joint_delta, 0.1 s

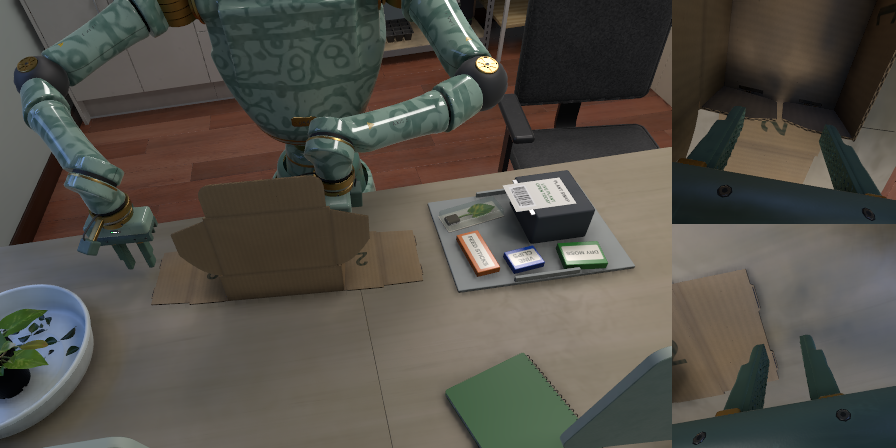R joints 83 52 -87 92 106 -94 66, 526 -306 799, 1 0 -100, 6 -100 0, 30. L joints 83 24 -83 93 109 -109 17, 506 85 829, -1 -1 -100, -100 -7 1, 70. Torso joints 256. Base. Camera 1153 146 1510, -70 -7 -71, -1 100 -8

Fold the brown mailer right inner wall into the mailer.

R474483499472476525483470 L491498499492487506493499 B500500500
